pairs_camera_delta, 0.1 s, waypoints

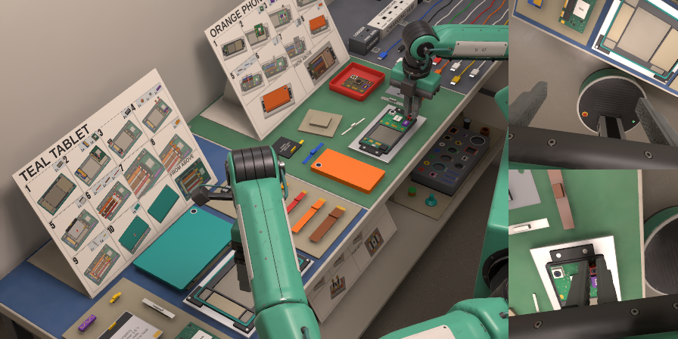R 385 -141 2073, 3 74 67, 81 37 -45, 9. L 6 156 1472, 4 75 66, 34 -63 70, 110. Base. Camera 1318, -4 -75 -66

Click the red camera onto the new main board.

R: position x=+0 y=+2 z=+2 rotation rx=+0.0 ry=-0.2 rz=-0.1 grip=-4 | L: position x=+0 y=+0 z=+0 rotation rx=+0.0 ry=+0.0 rz=+0.0 | base forward=+0 left=+0 turn_left=+0.0
